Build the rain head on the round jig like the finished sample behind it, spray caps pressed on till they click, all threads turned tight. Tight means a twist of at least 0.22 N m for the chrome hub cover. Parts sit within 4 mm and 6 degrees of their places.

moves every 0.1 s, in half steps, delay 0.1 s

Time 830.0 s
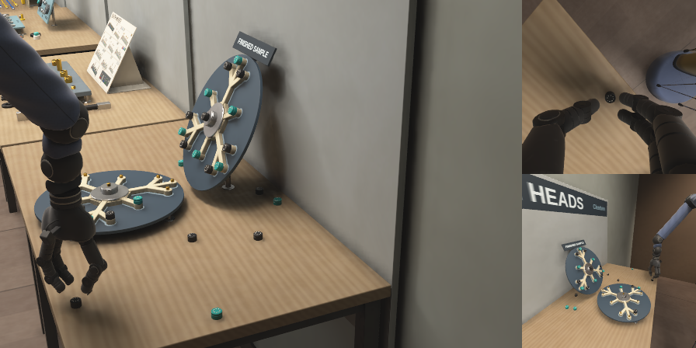C523 R405693568498600502406497534031t500473677i515526678m485526678e381521505

R497536504
R498530502
R498522502
R496512499
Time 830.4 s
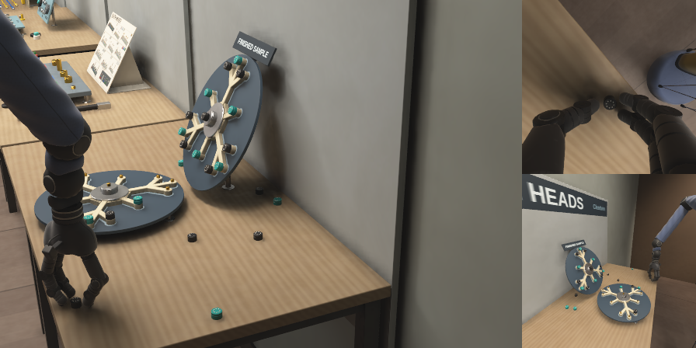C523 R405700568498600502406497534030t500473676i515526678m485526678e385523508

R494510499500500502500e507516505
Re507514505
Ri500499499
Rt500505499i500494498m500496499
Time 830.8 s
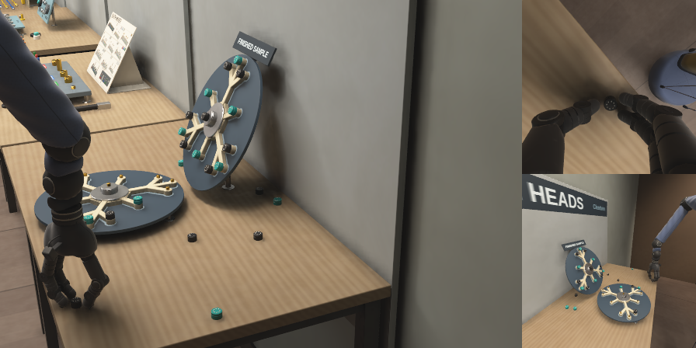C523 R405700568499600501406498534030t500473676i515526678m485526678e385524508

Rt500514496i500487496m500489497
Rt500523491i500481494m500482494
Rt500525489i500481493m500481493
Rt500520492i500482494m500485495
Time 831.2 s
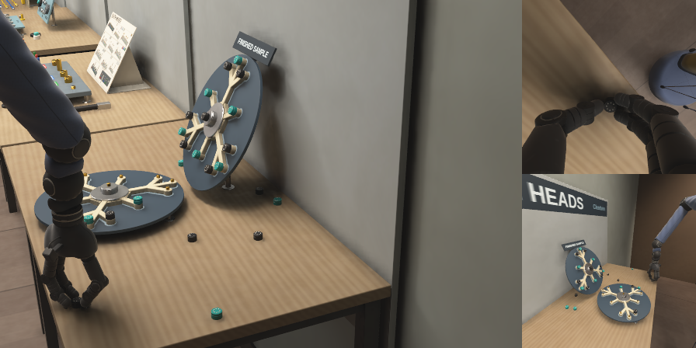C523 R405701568498600501406498534009t500484672i515517675m485514674e385524508

Ri500481493m500488496
hold
Rt500520491i500480492m500488495
Rm500487495
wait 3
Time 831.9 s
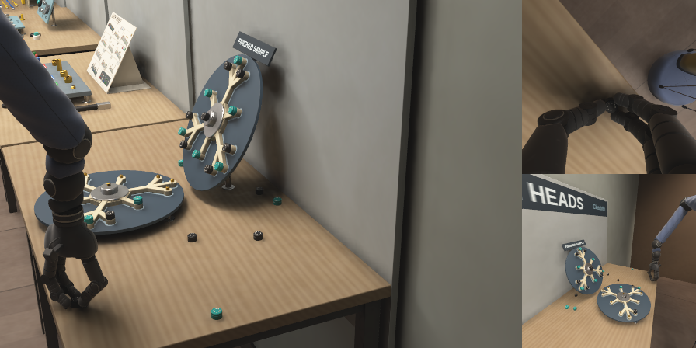C523 R405701568498600501406497534008t500484673i515516676m485513675e385524508

R496500501
R496480501
R495456507
R488434530
R480428559e484492487
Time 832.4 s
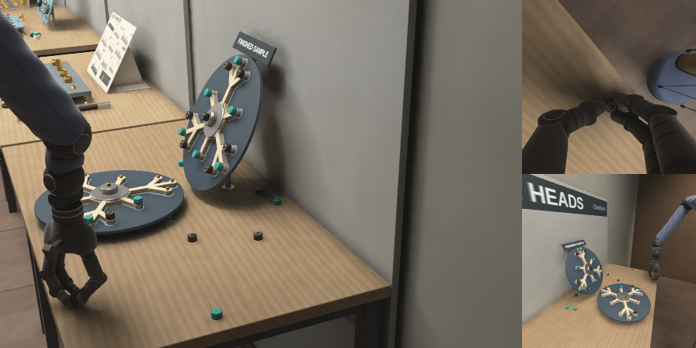C523 R404693571497600502406497534008t500484673i515517676m485513675e381521505

R473442588500500502500
R471460610
R469472618
R469474618500500502500
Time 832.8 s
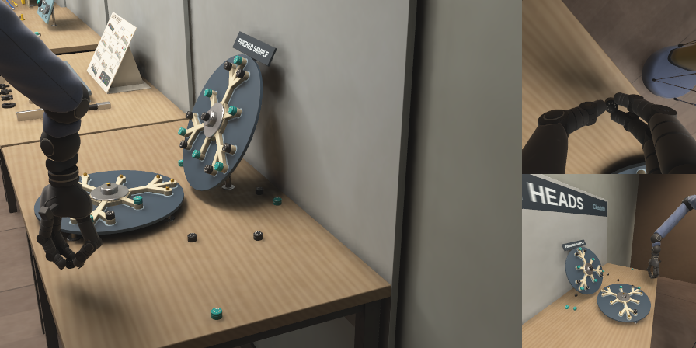C523 R399684592497600502406496534008t500484673i515517676m485513675e387525510

R467472620
R465472619502500502500
R465472619
R467472616500500502500
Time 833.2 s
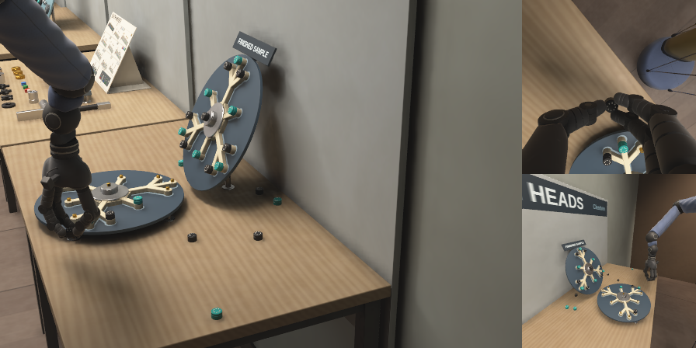C523 R393679614496600502406495534008t500484673i515517676m485514675e401533524

R468470614500500502500
R468472614
R468482600502500502500
R474494581
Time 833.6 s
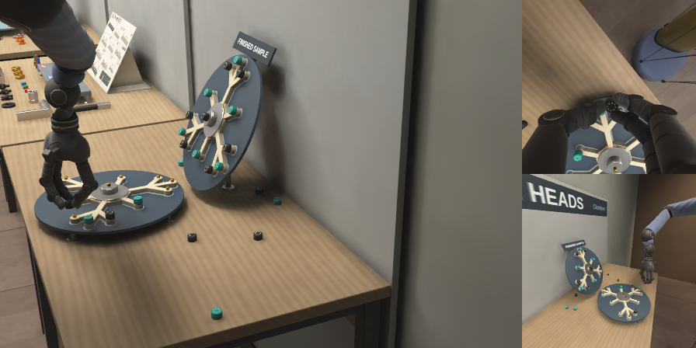C523 R387673638495600502406494534008t500484673i515517676m485514675e414543543

R482506550e527514550
R489516526e516506534
R494512509e504504513
R496506501
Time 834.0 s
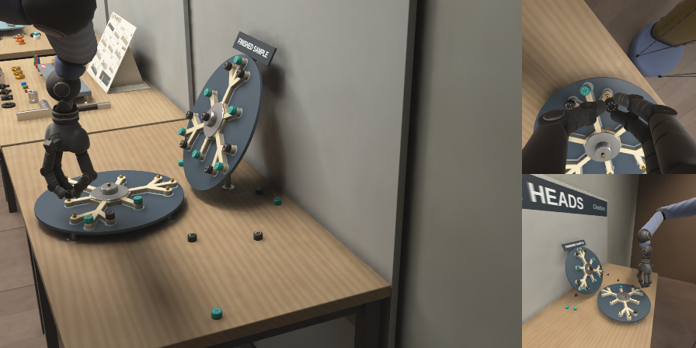C523 R384676648494600502406493534008t500484673i515517676m485514675e419546552

hold
hold
Rt500520492i500478491
hold
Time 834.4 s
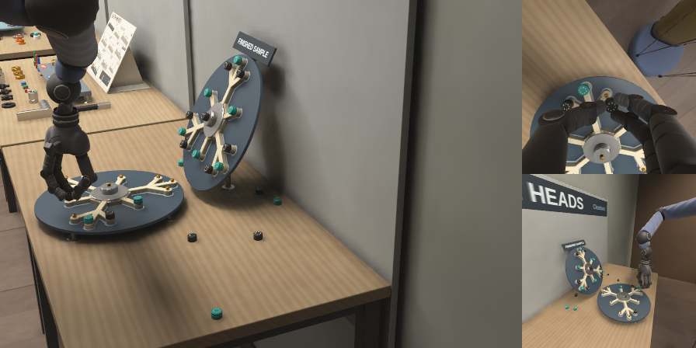C523 R384676647494600503406493534008t500484673i515517676m485513675e419546552

hold
hold
hold
hold
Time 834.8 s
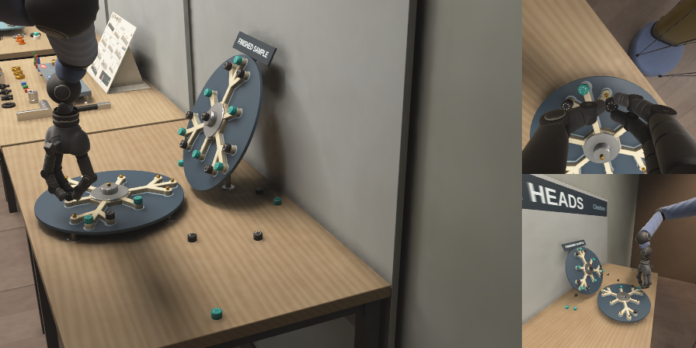C523 R384676648494600503406493534008t500484674i515517676m485514675e418546551

R496496497
hold
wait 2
R500514498
R504530499
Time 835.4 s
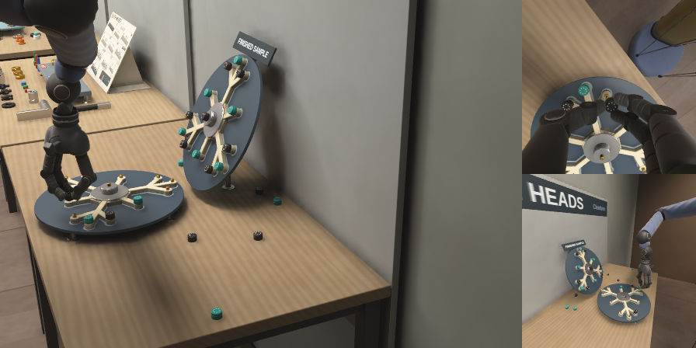C523 R384676647494600503406493534008t500484674i515517676m485514675e418546551

R504538499
R500536498
R498530498
R498524498
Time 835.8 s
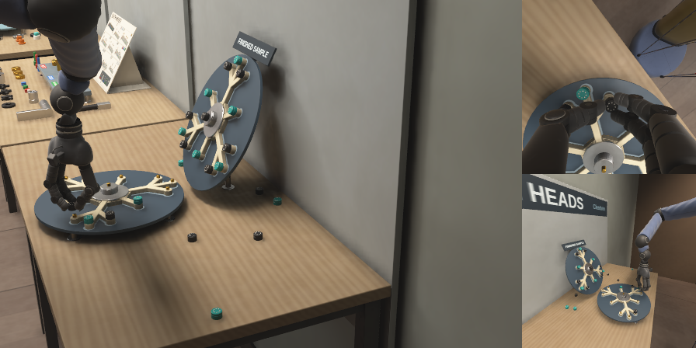C523 R385685647494600503406493534008t500484674i515517676m485514675e419549554

R496520499
R494516501
R494510501
hold
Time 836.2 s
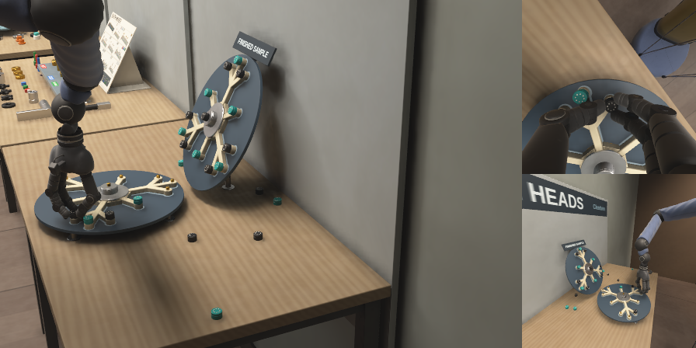C523 R385688647494600503406493534008t500484674i515516676m485513675e420550555

hold
R494502497t500510496i500489496m500494498
R494500497t500499500i500499500m500499500
R494500499t500499500i500501500m500501500
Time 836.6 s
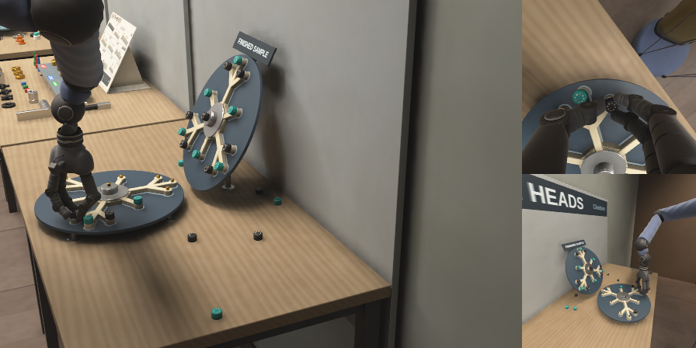C523 R385688647494600503406493534010t500483674i515517676m485514675e420550554

R496500499t500498500i500503500m500503500
Rt500497500i500504500m500504500
R496498497m500504500
R496494499t500498500m500503500
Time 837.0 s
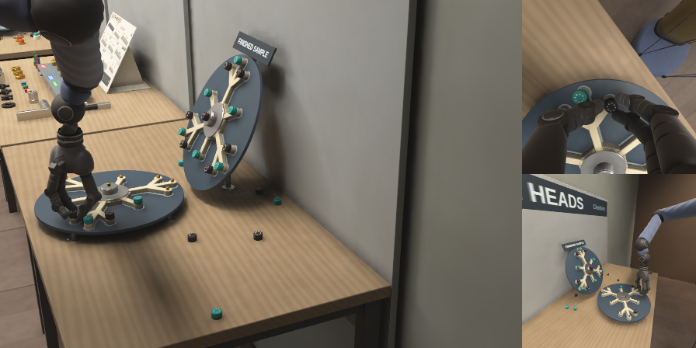C523 R385688647494600503406493534016t500480674i515520677m485517675e420550554

R496488499m500502500
R496470501t500499500i500501500m500502500
R493456503t500497501i500502501m500504502
R472462507501500504500t500496502i500503501m500504502
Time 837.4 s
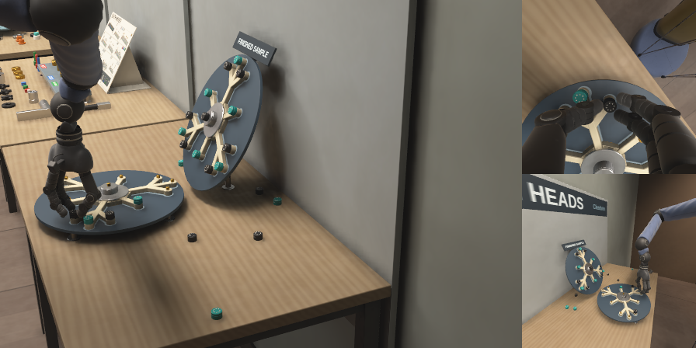C523 R385684647494600503406493534020t500478675i515522677m485520675e419548553

R455484514503500507500t500496502i500503501m500504502
R463508511501500506500t500497501m500503501
R483526505
R494532501i500501500
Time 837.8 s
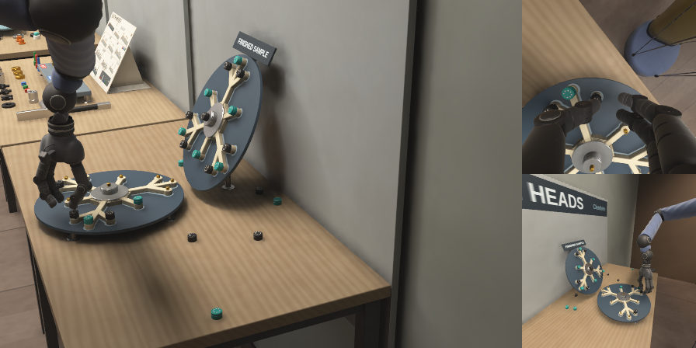C523 R379683649490599504407490534027t500475676i515524678m485524678e420550555

R494532499
R494532499t500495503
Rt500493504
Rt500491506
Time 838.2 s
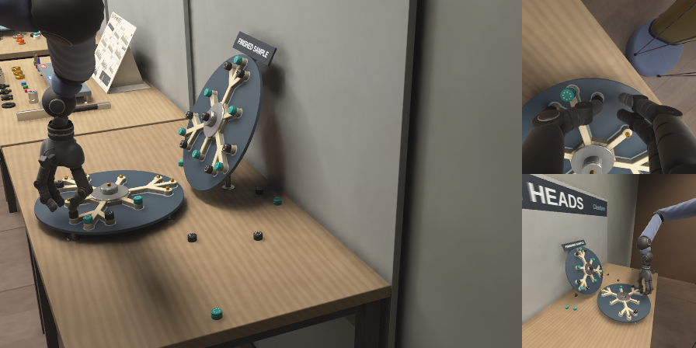C523 R379684649493600503406492535023t500479672i515525678m485525678e420551556

Rt500490506
R490522500t500489507
R485504503t500487508
R481480504t500486508
